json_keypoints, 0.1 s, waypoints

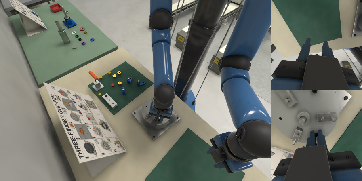R 464 168 92, 0 0 -100, -51 86 0, 9. L 490 426 223, 0 0 -100, -48 -88 0, 35. Base. Camera 730 320 763, -37 -44 -82, -72 69 -5
{"right": {"points": [464.3, 168.0, 212.2, 471.8, 155.3, 92.2, 456.9, 180.2, 92.2]}, "left": {"points": [489.5, 426.3, 342.9, 476.5, 402.3, 223.0, 502.8, 450.0, 222.9]}, "base": [0.0, 0.0, 0.000]}

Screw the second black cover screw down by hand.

{"right": {"points": [464.7, 168.1, 211.8, 464.0, 154.9, 91.9, 465.2, 180.9, 91.8]}, "left": {"points": [489.3, 425.6, 343.0, 476.0, 402.4, 222.9, 502.7, 450.0, 223.1]}, "base": [0.2, 0.0, 0.000]}
